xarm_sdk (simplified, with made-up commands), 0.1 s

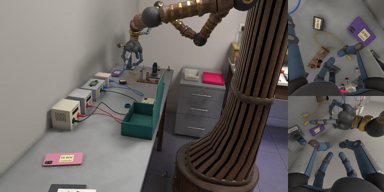R 687 -332 1118, 44 68 -58, 65 20 73, 35, tips 0 -27 179, 27 0 179, 0 27 179, -28 0 179. L 690 -143 906, 7 -1 -100, 99 -12 7, 17, tips 0 18 163, 146 0 157, 0 -18 163, -146 0 158. Base. Camera 347 1571 1465, 13 -90 -42, -99 -16 5
right.set_servo_cartesian([686.6, -332.0, 1117.6, 128.5, -20.8, 131.4])
right.set_gripper_position(153)
right.move_thumb(0.0, -27.4, 179.1)
right.move_index(27.0, -0.2, 178.9)
right.move_middle(-0.4, 27.4, 178.7)
right.move_ring(-27.7, 0.1, 178.6)
left.set_servo_cartesian([689.6, -143.4, 906.1, 176.0, -0.1, 83.0])
left.set_gripper_position(74)
left.move_thumb(0.0, 18.3, 162.7)
left.move_index(146.1, 0.1, 157.5)
left.move_middle(-0.3, -18.3, 162.8)
left.move_ring(-145.7, 0.2, 157.6)
base.move(0.0, 0.0, 0.0)

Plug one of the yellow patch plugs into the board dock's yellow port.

right.set_servo_cartesian([687.0, -331.6, 1117.4, 128.6, -20.8, 131.3])
right.set_gripper_position(154)
right.move_index(27.1, -0.1, 178.9)
right.move_middle(-0.4, 28.1, 178.7)
right.move_ring(-27.5, 0.0, 178.5)
left.set_servo_cartesian([689.9, -143.0, 905.8, 176.0, 0.0, 83.0])
left.move_thumb(0.0, 18.3, 163.3)
left.move_index(145.9, 0.1, 158.1)
left.move_middle(-0.3, -18.6, 163.0)
left.move_ring(-145.9, 0.2, 157.0)
base.move(-1.3, -42.1, 0.0)
